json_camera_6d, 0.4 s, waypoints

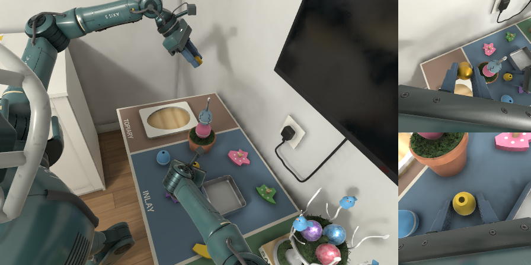R -19 128 793, 19 1 98, 92 35 -18, 45. L -8 -240 737, 60 57 56, -24 80 -56, 26. Base. Camera 689, 11 -67 -73
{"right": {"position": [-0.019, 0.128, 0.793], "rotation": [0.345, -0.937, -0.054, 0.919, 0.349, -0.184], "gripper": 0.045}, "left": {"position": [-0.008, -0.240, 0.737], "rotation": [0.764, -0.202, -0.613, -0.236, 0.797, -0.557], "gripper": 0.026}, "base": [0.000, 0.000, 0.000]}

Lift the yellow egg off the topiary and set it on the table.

{"right": {"position": [-0.019, 0.127, 0.788], "rotation": [0.346, -0.937, -0.052, 0.919, 0.349, -0.185], "gripper": 0.058}, "left": {"position": [-0.008, -0.240, 0.736], "rotation": [0.764, -0.202, -0.613, -0.236, 0.797, -0.557], "gripper": 0.000}, "base": [0.000, 0.000, 0.000]}
